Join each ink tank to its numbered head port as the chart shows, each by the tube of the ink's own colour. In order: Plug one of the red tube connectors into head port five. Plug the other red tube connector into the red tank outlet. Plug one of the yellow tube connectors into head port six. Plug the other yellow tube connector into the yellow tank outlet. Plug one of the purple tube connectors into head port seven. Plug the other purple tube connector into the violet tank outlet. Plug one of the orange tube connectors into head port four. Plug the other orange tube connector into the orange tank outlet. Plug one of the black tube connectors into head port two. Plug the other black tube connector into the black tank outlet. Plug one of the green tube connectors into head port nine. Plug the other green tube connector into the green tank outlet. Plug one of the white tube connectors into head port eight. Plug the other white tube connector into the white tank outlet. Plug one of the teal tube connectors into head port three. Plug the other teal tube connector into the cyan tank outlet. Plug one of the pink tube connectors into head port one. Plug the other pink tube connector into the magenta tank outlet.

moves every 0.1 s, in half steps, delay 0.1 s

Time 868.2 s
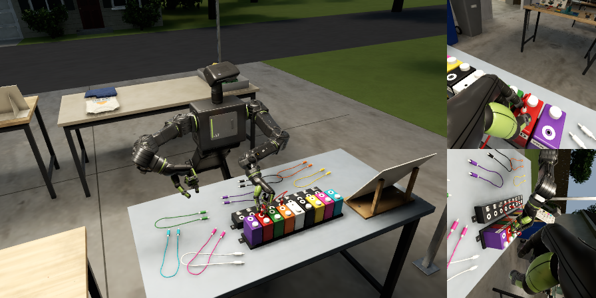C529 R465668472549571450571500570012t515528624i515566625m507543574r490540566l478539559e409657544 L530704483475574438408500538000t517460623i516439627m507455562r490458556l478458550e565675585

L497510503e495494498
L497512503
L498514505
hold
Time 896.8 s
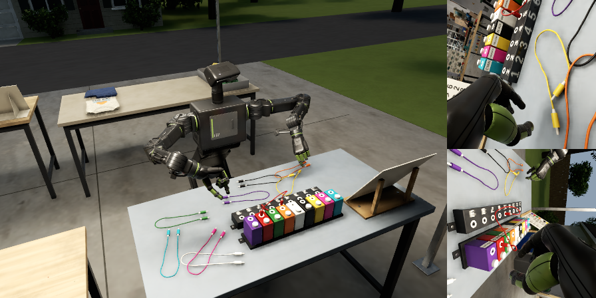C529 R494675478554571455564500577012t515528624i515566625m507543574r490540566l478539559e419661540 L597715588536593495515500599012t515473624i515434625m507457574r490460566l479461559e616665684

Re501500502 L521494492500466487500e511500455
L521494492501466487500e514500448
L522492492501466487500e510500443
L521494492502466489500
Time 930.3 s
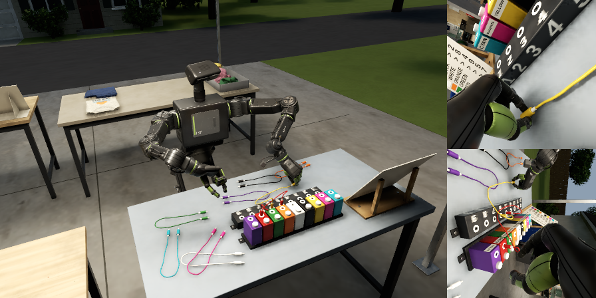C529 R491677483550571450571500571012t515528624i515566625m507543574r490540566l478539559e413659548 L583729564531593521446500584001t516465624i517443625m506455562r490457556l478458551e587652638

L498498501
L498498501500500500500
Lt503484494
Lt503487496i500512496
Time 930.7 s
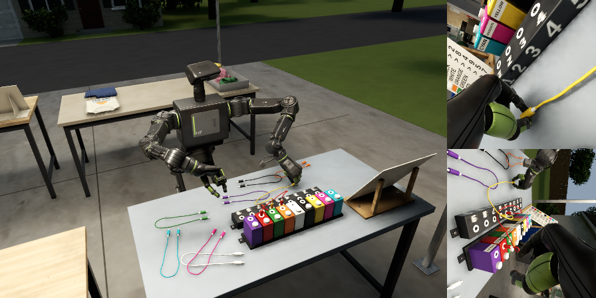C529 R491677483550571450571500571012t515528624i515566625m507543574r490540566l478539559e413659548 L583729563532593520446500584001t516465624i517443625m506455562r490457556l478458551e587652638

Lt503490497i500509497
L499498503503500497500t502492498i500508498
L496500501507500491500t500493498i501507498m500501501
L496500500511500483500t499494498i501506498m500501502r500501501l501501501
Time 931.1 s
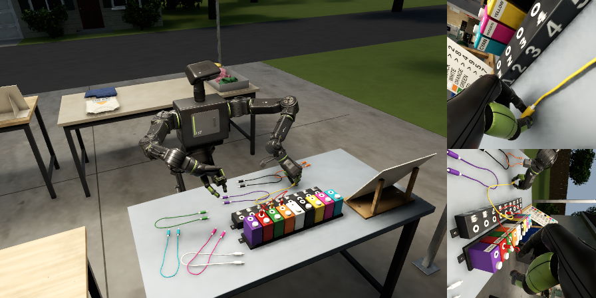C529 R491677483550571450571500571012t515528624i515566625m507543574r490540566l478539559e413659548 L583729563532592521446500584001t518465624i516442626m506455562r490457556l478458551e586652637

L495500498513500478500t499495498m500501503r500501502
L495502498516500475500t499495499i501505499r500501502l501501502e477512455
L494504500515500473500t499496499m500500502r500501502
L494504500515500473500m500500502r500501502l500501502
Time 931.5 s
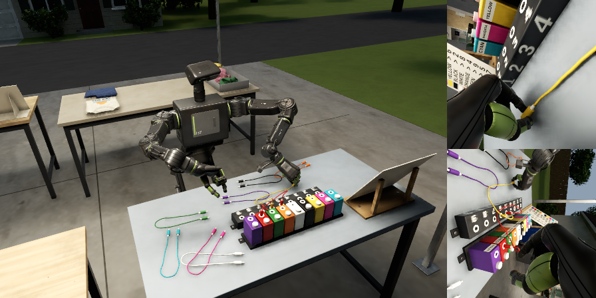C529 R491677483550571450571500571012t515528624i515566625m507543574r490540566l478539559e413659548 L583730563546584530446500584001t517465624i516441626m507456565r490458558l479459552e582653629

L496502500518500474500t499496499m500500502
L496502500515500477500m500500502r500500501
L496504501512500481500r500500501l501500501
L496502501508500486500m500500501
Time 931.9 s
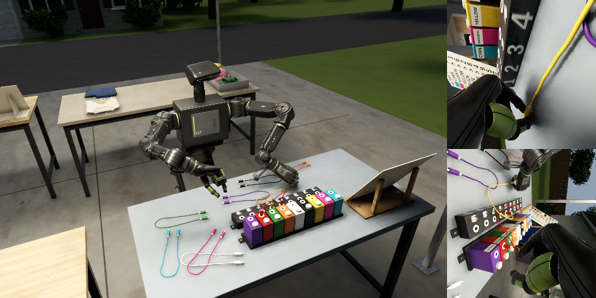C529 R491677483550571450571500571012t515528624i515566625m507543574r490540566l478539559e413659548 L583730563561570539446500584001t516465625i516442626m507456567r490459560l478460554e576654620

hold
Lr500500501
Lm500500501
L501498502
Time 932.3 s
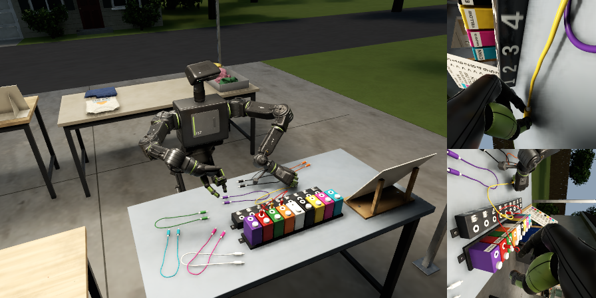C529 R491677483550571450571500571012t515528624i515566625m507543574r490540566l478539559e413659549 L582731563565564541446500584001t516465624i516442626m507456568r490459561l479460555e574655618

hold
hold
L501498504
hold
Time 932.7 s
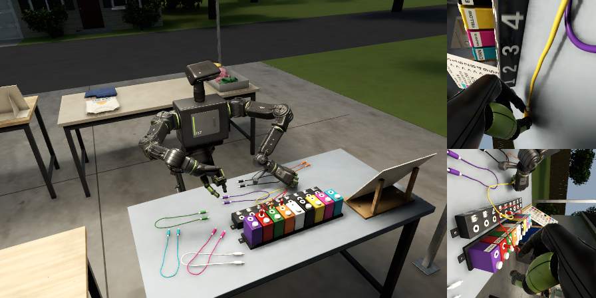C529 R491677483550571450571500571012t515528624i515566625m507543574r490540566l478539559e413659549 L583730563565564541446500584001t516465624i516442626m507456569r490459561l479460555e574655618

hold
hold
L501502502
L501504502
hold
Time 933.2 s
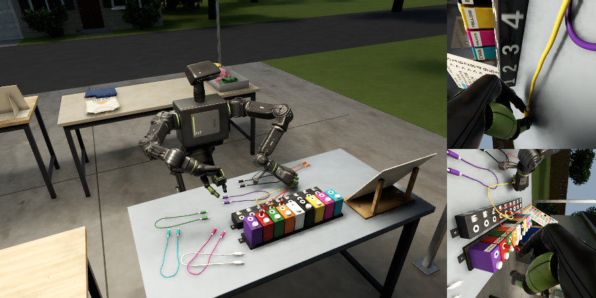C529 R491677483550571450571500571012t515528624i515566625m507543574r490540566l478539559e413659549 L583731563565564541446500584001t516465624i516442626m507456569r490459561l479460555e574655618

hold
L501504502
L501506502
hold
hold
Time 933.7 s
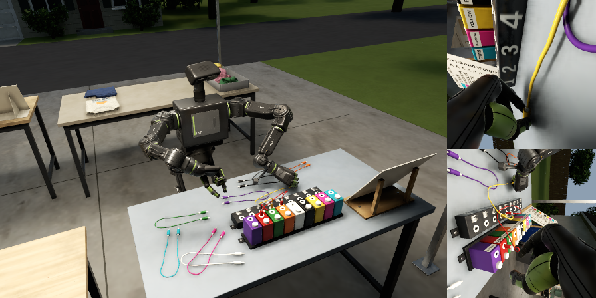C529 R491677483550570450571500571012t515528624i515566625m507543574r490540566l478539559e413659548 L583731563565564541446501584001t514465624i516442626m507456569r490459561l479460555e574656618

L501506504
L501508504
hold
L501508504
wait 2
L501502504t503492498i501508497l500500501
L501498504t503487496i502514495m500500498r500500499l500500499
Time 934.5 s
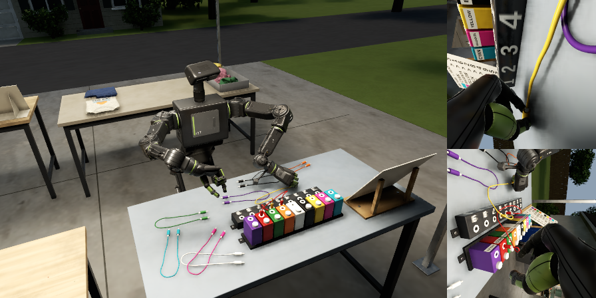C529 R490677484550570450571500571012t515528624i515566625m507543574r490540566l478539559e413659548 L583731563565564541446501584001t514465624i516442626m507456569r490459561l479460555e574656617

L501498504t504484495i503516494m500500497r500500497l500499498
Lt503484494
L499498503m500500497r500499497l500499498
Lm500500497l500499498
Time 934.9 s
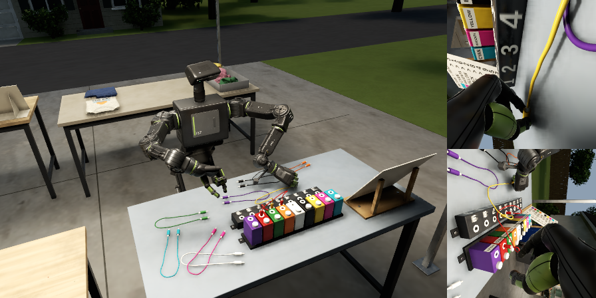C529 R491677483550571450571500571012t515528624i515566625m507543574r490540566l478539559e413659548 L583731563565564541446500584000t515465624i516443626m507456566r490459559l479459553e574656618

Lt502488497i502512496m500500498
Lt501496499i501504499m500500501r500501501l500500501
Lt500501500i500499500m500500502
Lt500503500i499497500
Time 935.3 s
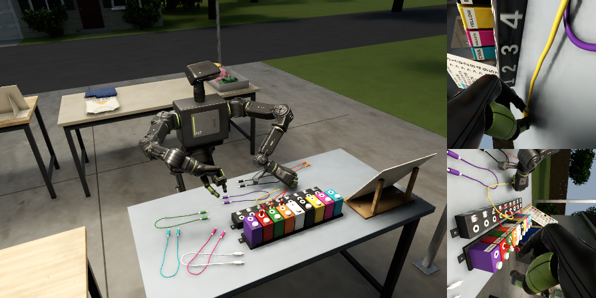C529 R491677483550571450571500571012t515528624i515566625m507543574r490540566l478539559e413659548 L583731563565564541446500584001t515465624i517442626m507456564r490458557l478458552e574656618

Lt500505500i499495500
Lt501507500i499493499m500501503r500500502l501502503
Lt500504500i499494499m500502504r500502503
Lt500501500i499497500m500501504r500502504l500500503
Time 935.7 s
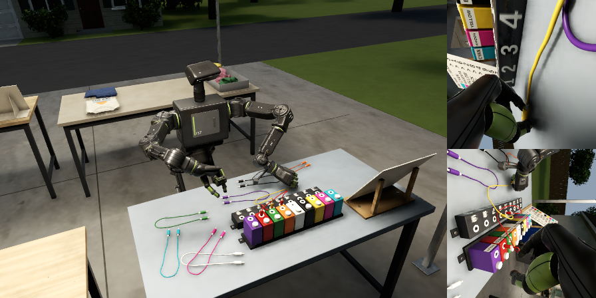C529 R491677483550571450571500571012t515528624i515566625m507543574r490540566l478539559e413659548 L583731563565564541446500584008t515470624i516437626m507456567r490459559l478459554e574656618

Li499500500m500501503l500500503
Li500501500m500500502r500500502l500500502
Lm500500502r500500502l500500502
L498500501i500501500m499500502l500500501
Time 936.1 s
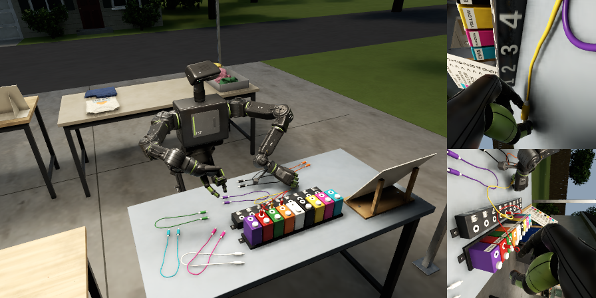C529 R491677483550571450571500571012t515528624i515566625m507543574r490540566l478539559e413659549 L583731563565564541446500584010t515471624i515434625m507458571r491461563l479460558e574656618

L496500500m499499502r500500502
L496500500r499499502l501501501
Lm500499501
Lm500499501
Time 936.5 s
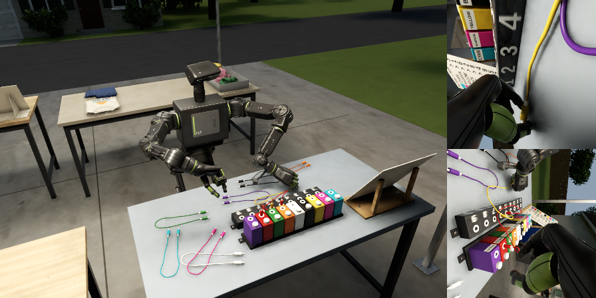C529 R491677483550571450571500571012t515528624i515566625m507543574r490540566l478539559e413659549 L582731563565564541446500584010t514471624i515435625m506457573r490461565l479460559e574656617

hold
Lt502500500i500501500
L499494503
L498492505
hold
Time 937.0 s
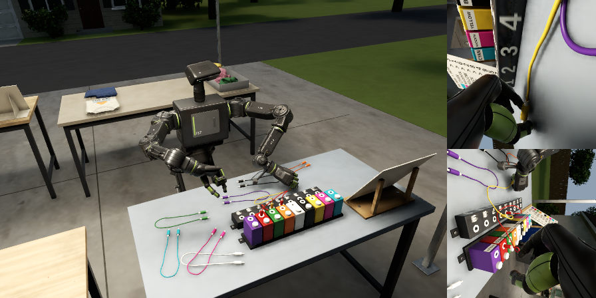C529 R491677483550571450571500571012t515528624i515566625m507543574r490540566l478539559e413659548 L582731563565564541446500584010t515471624i515435625m506456574r490460566l479461560e574656617

L499494503t499500500
Lt499500500
hold
hold
L501502502
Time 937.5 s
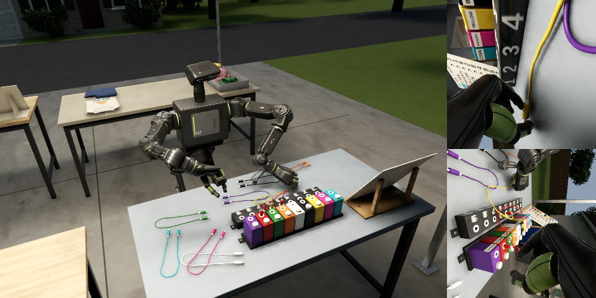C529 R491677483550571450571500571012t515528624i515566625m507543574r490540566l478539559e413659549 L582730563565564541446500584010t515471624i515435625m506456574r490460566l479461560e574655618

L501504502
L499504503
hold
hold
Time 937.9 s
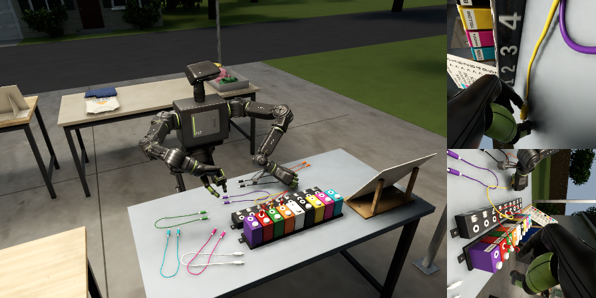C529 R491677483550571450571500571012t515528624i515566625m507543574r490540566l478539559e413659549 L582731563565564541446500584010t514471624i515435625m506456574r490460566l479461560e574656618

hold
L501502502
L501504502t501501500
L499504503
hold
Lt502501501
hold
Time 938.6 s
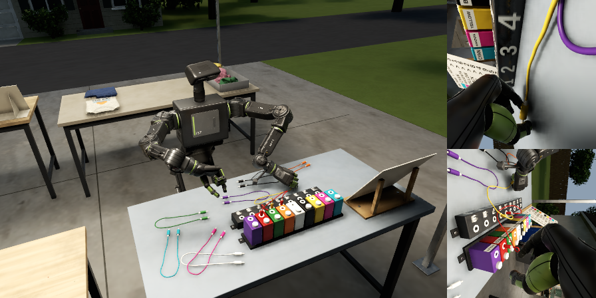C529 R491677483550570450571500571012t515528624i515566625m507543574r490540566l478539559e413659548 L582731563565564541446501584010t514471624i515435625m506456574r490460566l479461560e574656617

Lt502496500i501505500
Lt502495500
Lt502494500i501506500
Lt501495500i501508500
Lt501494500
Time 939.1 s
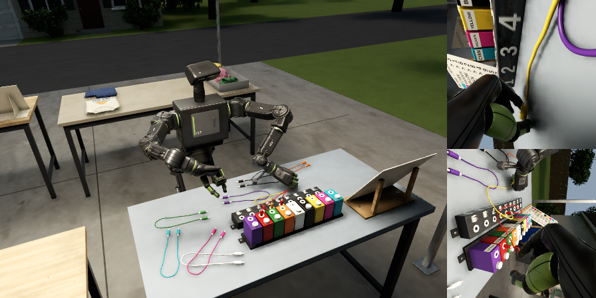C529 R491677483550570450571500571012t515528624i515566625m507543574r490540566l478539559e413659548 L582731563565564541446501584006t514468625i515437626m506456574r490460566l479461560e574656617

Lt501494500i502510499
Lt501498499
Lt501493497i502513496m500500499r500500499l500500499
Lt502487495i503519493m500500497r500500497l500500497
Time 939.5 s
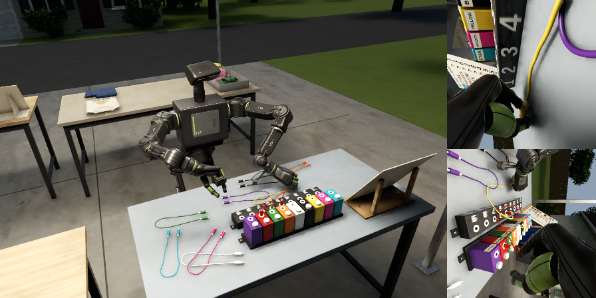C529 R491677483550570450571500571012t515528624i515566625m507543574r490540566l478539559e413659548 L582731563565564540446501584002t514464625i515439627m506456574r490460566l479461560e574656617

Lt502484494i504521492
Lm500500497r500500497l501500497
Lm500500497r500500497l501499497
Lt501491497m500500497r500500497
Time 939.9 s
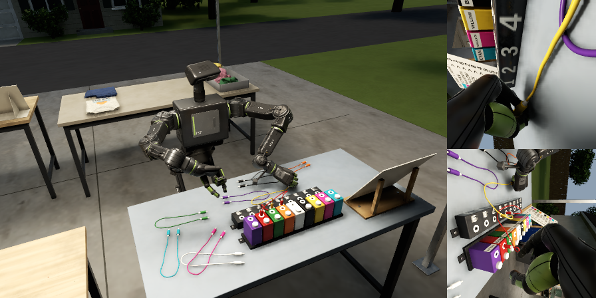C529 R491677483550570450571500571012t515528624i515566625m507543574r490540566l478539559e413659548 L582731563565564540446501584000t515457622i517447625m506456571r490460563l479461557e574656617

Lm500500497r500500497l500500498
Lm500500497r500499497l500500498
Lm500500497l500500498
Lm500500497r500499498l500499498
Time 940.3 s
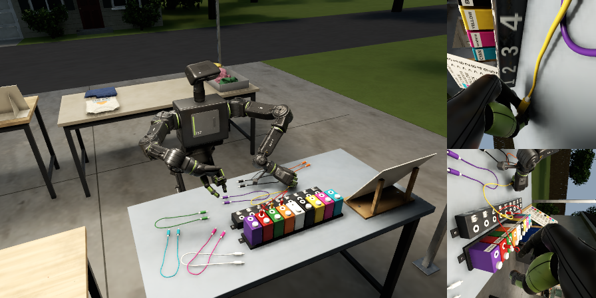C529 R491677483550570450571500571012t515528624i515566625m507543574r490540566l478539559e413659548 L582731563565564540446501584000t515457622i517447625m506456567r490460559l479460554e574656617

Lm500500497r500499498
Lm500499498l500499499
Lr500499499
Lt501497498i501508496m500500502r500500501l500500501
Lt500507501i499496500m500502504r500500504l501503503
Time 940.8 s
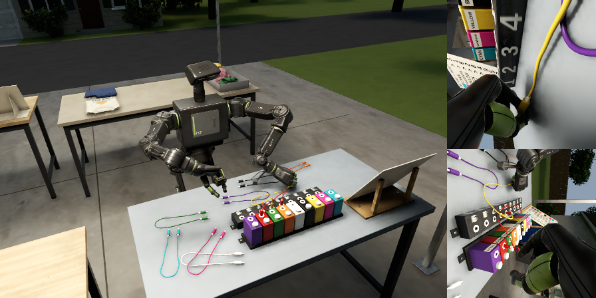C529 R491677483550570450571500571012t515528624i515566625m507543574r490540566l478539559e413659548 L582731563565564540446501584000t515457622i517447625m506455563r490459557l478459551e574656617

Lt500515502i498488500m500501509r500501508l500501504
Li498486501r500501507l500501504
Lt500510501i498485501m500500505l500500503
Lt501507501i499488501m500500502r500500502
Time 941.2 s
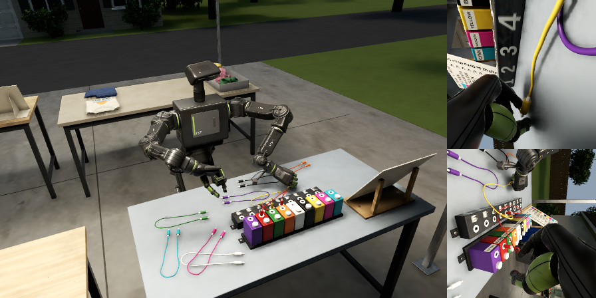C529 R491677484550570450571500571012t515528624i515566625m507543574r490540566l478539559e413659549 L582731563565564541446501584005t514468624i516440624m506457572r490460564l478461556e574656617

Lm500500502l501500502
L501500502t502505501i500495501
L501486504t502501500i500497500l500500502
L501472502501498502500t502493499i501506499m500500499r500500499l500500501
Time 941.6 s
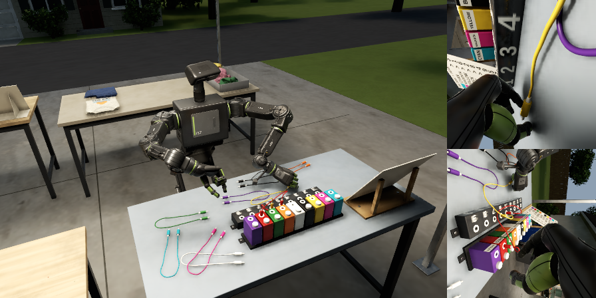C529 R491677483550571450571500571012t515528624i515566625m507543574r490540566l478539559e413659548 L582731563565564541446501584015t513473624i515430625m506457574r490460566l479461558e574656617

L499464496498490505500t502485497i502514497m500500497r500500497l500499498
L495466493493482509500t501484496i502516497l501500497
L496470491492476512500t499503501i499497501m500500501r500500501l500500501
L496472489490474512500t499511502i499493502l500500502
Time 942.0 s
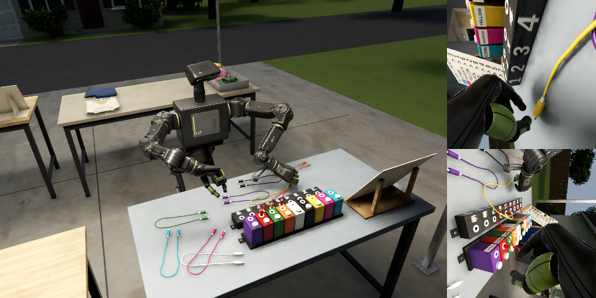C529 R491677483550571450571500571012t515528624i515566625m507543574r490540566l478539559e413659549 L581726562559568544441500580000t516461622i517441623m506457572r490460563l479460557e574654618

L496476491491478510500l500500502
L498482494494482507500t500506501i499498501
L499490498495490504500
hold
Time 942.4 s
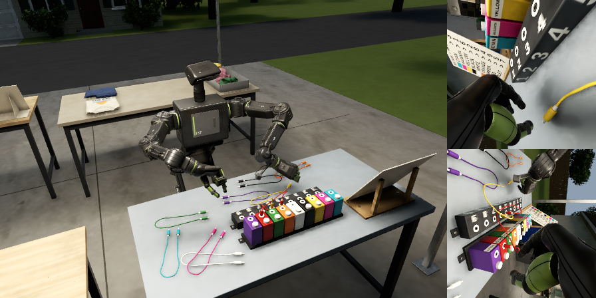C529 R491677483550571450571500571012t515528624i515566625m507543574r490540566l478539559e413659549 L580721560546574548428500569011t515472624i516434625m506457574r490460566l479461559e573653617

hold
hold
hold
hold
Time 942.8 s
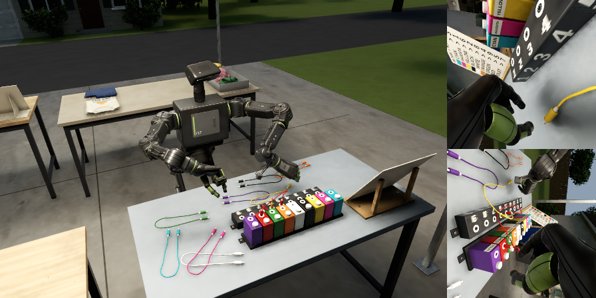C529 R491677483550571450571500571012t515528624i515566625m507543574r490540566l478539559e412659548 L580721560545575548427500568013t515473624i515434626m506457574r490460566l479461559e573653617

hold
L494504500507496495500
L487514499511490489500
L480522497516486485500
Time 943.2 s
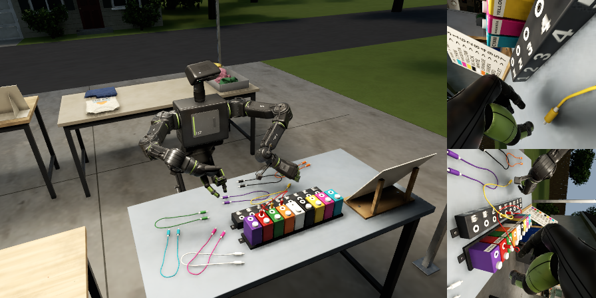C529 R491677484550571450571500571012t515528624i515566625m507543574r490540566l478539559e412659548 L580721560545574550426500567013t515473624i515434626m506457574r490460566l479461559e572654616

L477526496520484484500e444532448
L481526496517488487500e450526459
L487526500510492492500
L494524502505496496500
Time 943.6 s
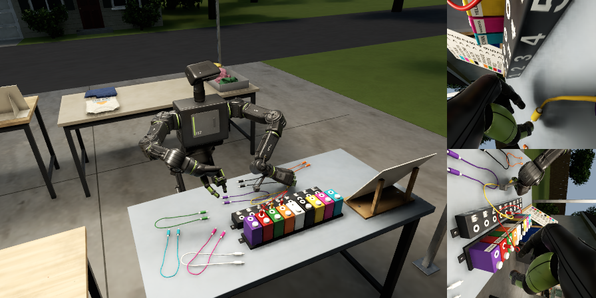C529 R491677483550571450571500571012t515528624i515566625m507543574r490540566l478539559e412659548 L576727559547562563420500560013t515473624i515434626m506457574r490460566l479461559e562660606

L499522503
L501510504
hold
L501498502
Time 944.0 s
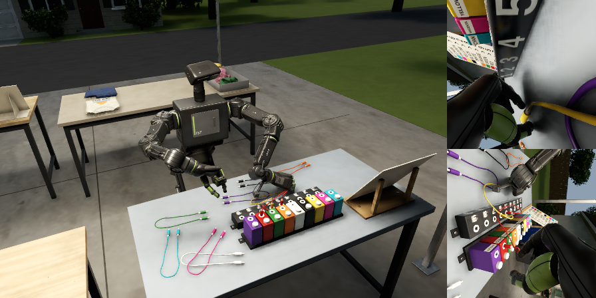C529 R491677483550571450571500571012t515528624i515566625m507543574r490540566l478539559e412659548 L575731559547559566419500558013t515473624i515434626m506457574r490460566l479461559e560663604

hold
Lt500494500i501506500
hold
Lt500494500i501506500
Lt500495500i500506500
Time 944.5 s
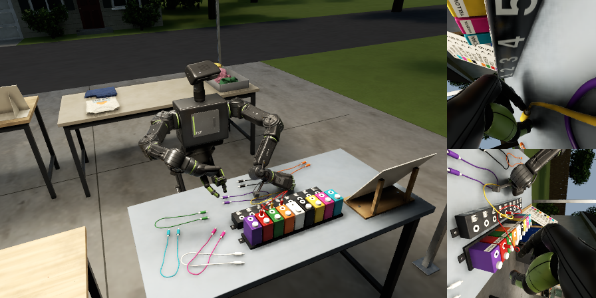C529 R491677483550571450571500571012t515528624i515566625m507543574r490540566l478539559e412659548 L575731559547559565419500558005t515468625i516439626m506457574r490460566l479461559e560663604

Lt500495500i500506500
Lt500499499i500503499
Lt500493497i501508497m500500499r500500499
Lt501487495i502513494m500500497r500500497l500500497
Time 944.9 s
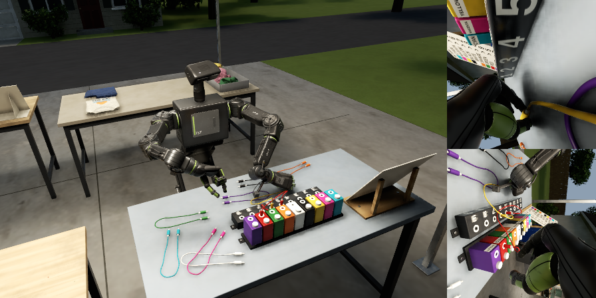C529 R491677483550571450571500571012t515528624i515566625m507543574r490540566l478539559e412659548 L575731559547559565419500558002t515467625i516442626m506457574r490460566l479461559e560663604

Lt502483494i503515494l501500497
Lt502484495m500500497r500500497
Lm500500497r500500497l501499498
Lm500500497l500500498
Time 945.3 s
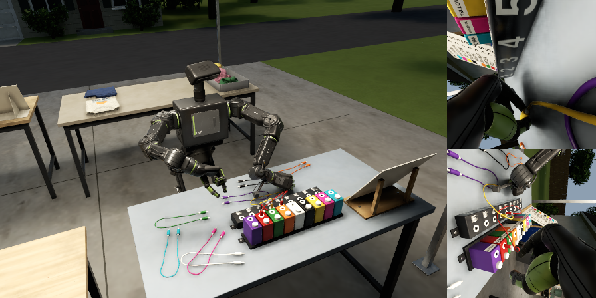C529 R491677483550571450571500571012t515528624i515566625m507543574r490540566l478539559e412659548 L575731559547559565419500558000t515465624i517443625m506456571r490460562l479461556e560663604

Lm500500497r500500497l500500498
Lm500500497r500500497l500500498
hold
Lm500500497r500499498l500499498
